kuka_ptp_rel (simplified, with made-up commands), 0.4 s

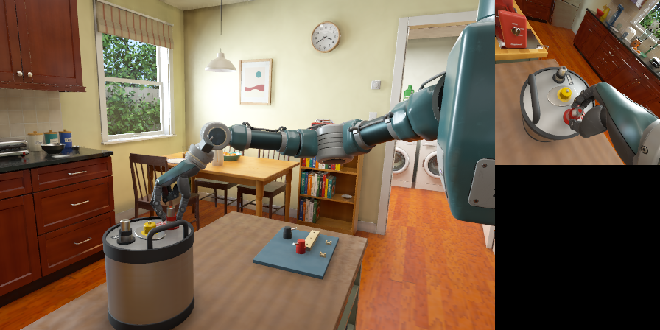R joints 65 32 -66 80 69 -58 11, 648 -41 1041, -8 12 -99, 83 55 0, 18, tips 15 30 124, 24 64 125, 6 63 126, -10 41 58, -21 40 53. Torso joints 828. Base. Camera 147 521 1310, 46 -87 -19, -88 -47 2

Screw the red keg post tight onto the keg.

PTP_REL {A1 -2.76, A2 -4.02, A3 0.21, A4 8.74, A5 -30.86, A6 -17.77, A7 51.84}
GRIP(3.2)
SET_thumb({thumb_x -0.9, thumb_y -0.1, thumb_z -0.1})
SET_ring({ring_x -0.9, ring_y 1.1, ring_z -1.2})
SET_little({little_x -0.3, little_y 0.8, little_z -1.9})
